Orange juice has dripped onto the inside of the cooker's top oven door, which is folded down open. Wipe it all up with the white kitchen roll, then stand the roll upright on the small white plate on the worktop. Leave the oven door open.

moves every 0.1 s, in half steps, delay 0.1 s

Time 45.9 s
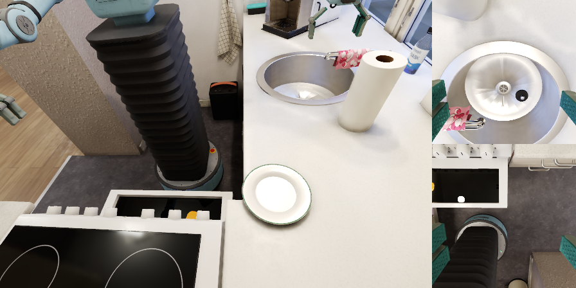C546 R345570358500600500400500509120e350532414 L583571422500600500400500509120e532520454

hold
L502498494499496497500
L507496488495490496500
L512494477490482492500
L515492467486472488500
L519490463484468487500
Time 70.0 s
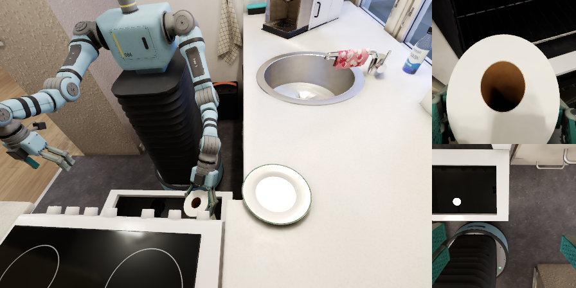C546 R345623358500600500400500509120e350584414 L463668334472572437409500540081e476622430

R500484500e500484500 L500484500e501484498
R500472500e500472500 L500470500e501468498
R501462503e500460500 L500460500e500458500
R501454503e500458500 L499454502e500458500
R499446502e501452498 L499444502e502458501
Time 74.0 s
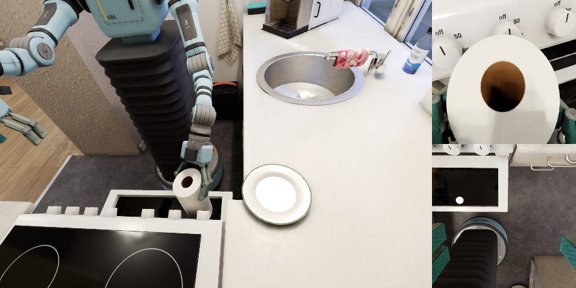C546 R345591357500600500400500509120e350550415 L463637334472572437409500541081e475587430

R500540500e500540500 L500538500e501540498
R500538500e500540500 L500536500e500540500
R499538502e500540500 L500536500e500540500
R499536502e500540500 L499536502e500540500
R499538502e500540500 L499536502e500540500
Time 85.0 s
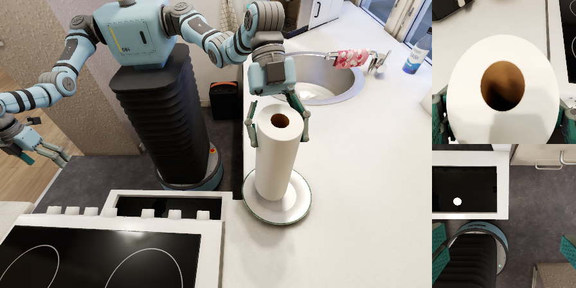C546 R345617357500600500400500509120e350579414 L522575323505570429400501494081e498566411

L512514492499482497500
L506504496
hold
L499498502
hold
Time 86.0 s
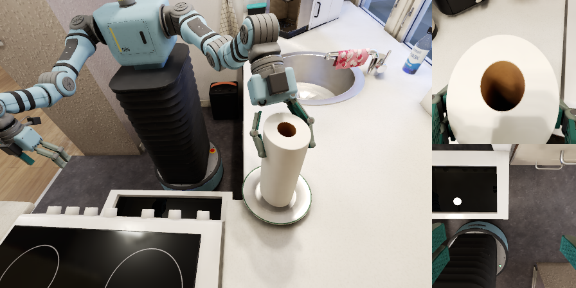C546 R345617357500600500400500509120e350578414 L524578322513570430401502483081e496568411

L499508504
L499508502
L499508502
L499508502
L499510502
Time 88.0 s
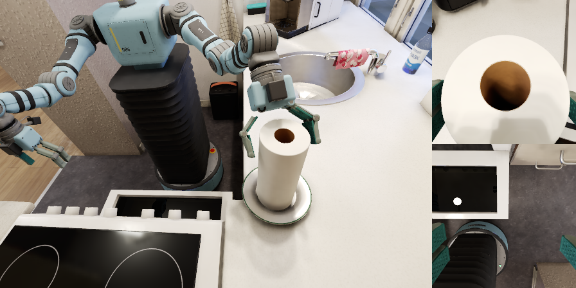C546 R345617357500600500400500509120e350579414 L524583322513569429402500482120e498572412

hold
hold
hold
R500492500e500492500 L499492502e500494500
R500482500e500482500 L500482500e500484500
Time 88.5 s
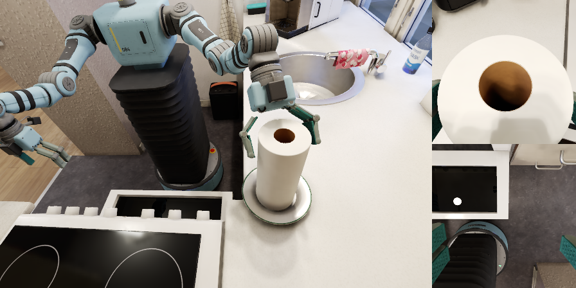C546 R345617357500600500400500509120e350579414 L524583322513569429402500482120e497572412

R500470500e500470500 L500468500e500470500
R499458502e500462500 L499458502e500460500
R499448502e500454500 L499448502e498452499
R499450502e500454500 L500450500e498452499
R500458500e500456500 L500456500e500458500
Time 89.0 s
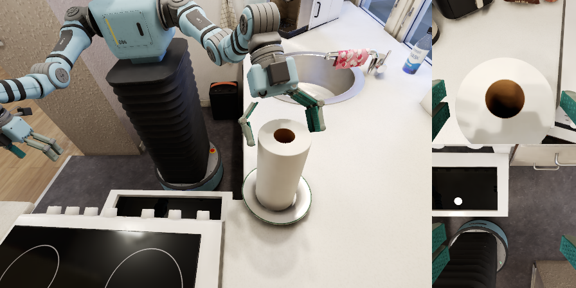C546 R345607357500600500400500509120e350570414 L524572322513569429402500482120e497564412

R500460500e500458500 L500458500e500460500
R500462500e500460500 L500462500e502462501
R500458500e500458500 L500460500e500460500
R499462502e500462500 L499462502e500462500
R499458502e500460500 L499458502e500460500
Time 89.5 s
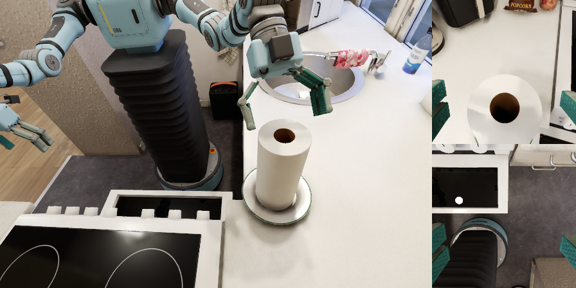C546 R345596357500600500400500509120e350559414 L524562322513569429402500482120e497553412

R500458500e500458500 L500456500e500458500
R500460500e500460500 L500460500e500460500
R500464500e500462500 L500464500e502464501
R500464500e500462500 L500462500e502464501
R500462500e500462500 L500462500e502462501
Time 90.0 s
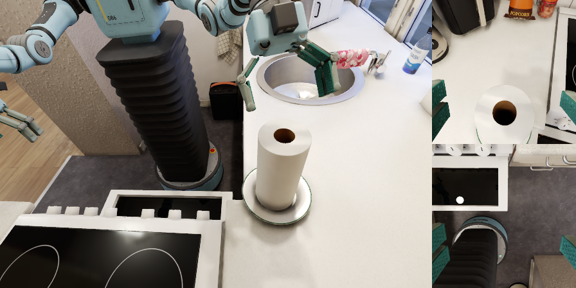C546 R345585357500600500400500509120e350548414 L524551322513569429402500482120e497542412

R499462502e500462500 L499462502e500462500
R499458502e500460500 L499458502e500460500
R499460502e500460500 L500460500e500460500
R500466500e500464500 L500466500e501464503
R500476500e501470503 L500476500e503474503
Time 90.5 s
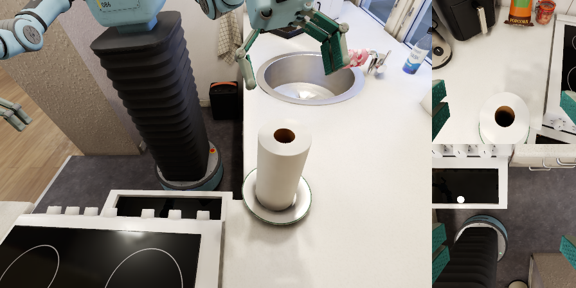C546 R345576358500600500400500509120e350538414 L524541322513569429402500482120e497531412

L500488500
L500498500
hold
hold
R500496500
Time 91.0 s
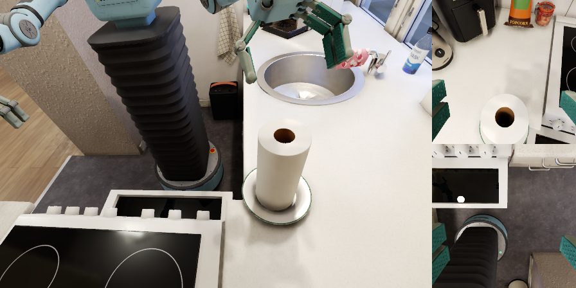C546 R345573358500600500400500509120e350534414 L524539322513569429402500482120e497528412

hold
hold
hold
hold
hold
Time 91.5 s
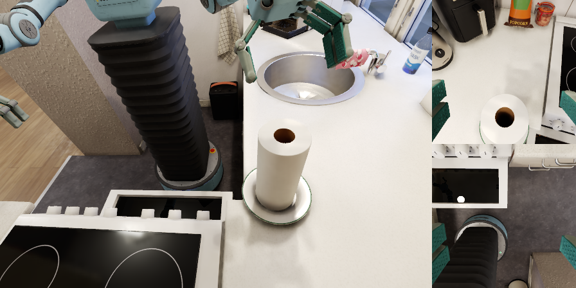C546 R345573358500600500400500509120e350534414 L524538322513569429402500482120e497528412

hold
hold
hold
hold
hold
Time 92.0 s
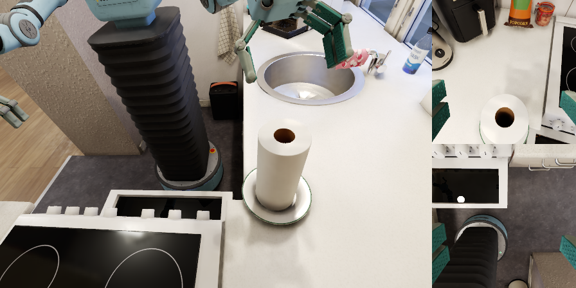C546 R345573357500600500400500509120e350534414 L524538322513569429402500482120e497528412

hold
hold
hold
hold
hold
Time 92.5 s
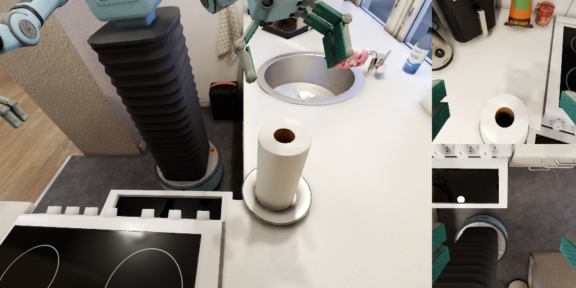C546 R345573357500600500400500509120e350534414 L524538322513569429402500482120e497528412

done
